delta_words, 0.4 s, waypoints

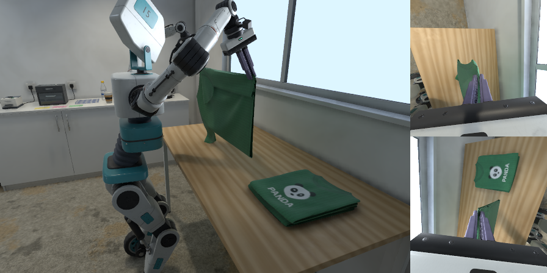R 188 86 973, 44 88 16, -83 47 -31, 8. L -31 85 1562, 43 89 16, 83 -46 31, 7. Base. Camera 1338, 0 34 94, 100 0 0

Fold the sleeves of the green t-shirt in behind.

R right 7 down 8 away 2 tipaway 0 open 1 L right 7 down 8 away 3 tipaway 0 open 1 B499500500
